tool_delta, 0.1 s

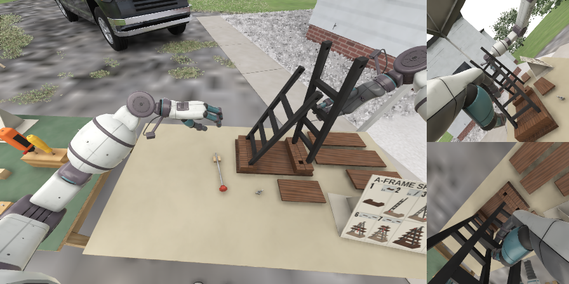R 406 373 474, -96 23 -16, 21 97 14, 12, tips 23 42 153, 29 76 155, 6 73 154. L -11 430 446, 54 80 27, -84 54 6, 44, tips 21 -26 153, 30 -90 154, 6 -90 154. Base. Head 4 50. Camera 1473, 0 77 64, 100 0 0

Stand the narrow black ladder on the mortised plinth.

R520532493499506501488t503522492i500485494m500492497 L501500500500500500500t500500500i500501500m500501500 B500500500 E499500
